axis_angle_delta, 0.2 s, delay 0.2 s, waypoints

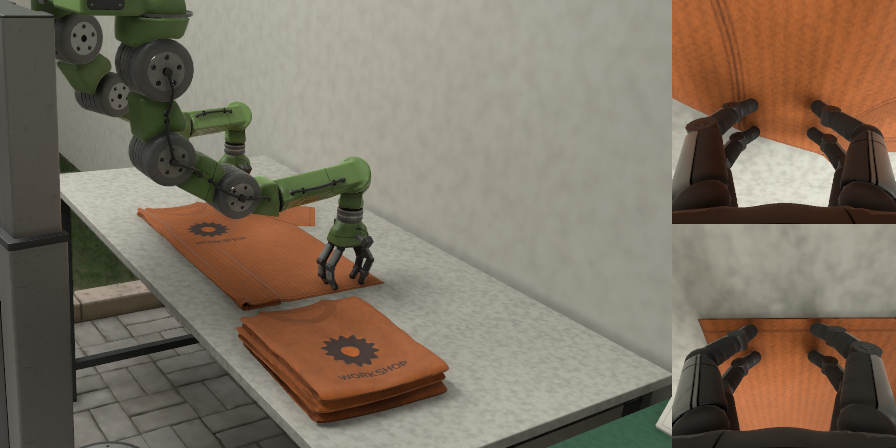R 553 -240 17, 0 0 -100, -99 11 0, 58, tips 18 -37 146, 18 37 146, -18 37 147, -18 -37 147. L 621 346 16, 0 0 -100, -99 11 0, 58, tips 19 37 146, 18 -37 146, -18 -37 146, -18 37 147. Base. Camera -613 -1524 775, 62 71 -34, 77 -64 8

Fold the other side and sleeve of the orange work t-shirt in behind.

right position: -0.3 0.0 -0.2; gripper: 5.2; thumb: 0.0 0.4 0.0; index: 0.0 -0.4 0.0; middle: 0.0 -0.4 0.0; ring: 0.0 0.4 0.0
left position: -0.3 0.0 -0.2; gripper: 5.2; thumb: 0.0 -0.4 0.0; index: 0.0 0.4 0.0; middle: 0.0 0.4 0.0; ring: 0.0 -0.4 0.0
